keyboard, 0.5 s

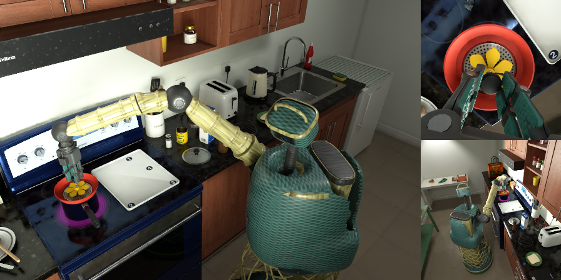R -576 1022 1190, 1 100 0, 96 -1 -28, 30. Base. Camera 1224, 1 57 82, 100 -2 0

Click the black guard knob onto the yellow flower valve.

> a1 f7 s1 x30
